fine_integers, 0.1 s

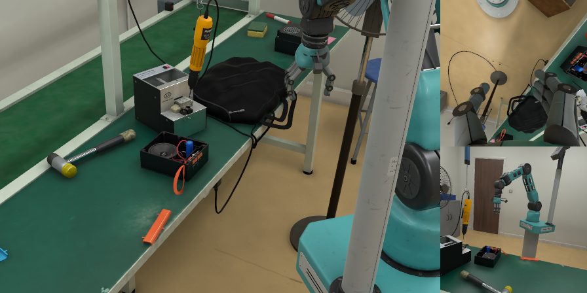R 486 15 1009, 6 -2 -100, 25 97 0, 71, tips 0 -47 122, 19 39 123, 0 39 123, -19 39 123. Camera -690 643 1657, 80 -28 -53, -31 -95 3
48604,1454,100909,3858,30519,-125,7116,0,-4682,12224,1934,3914,12311,0,3914,12311,-1935,3914,12311

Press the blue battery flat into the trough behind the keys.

51358,6293,98211,5409,29999,27,5723,0,-3882,12124,1935,3314,12311,0,3314,12311,-1935,3314,12311
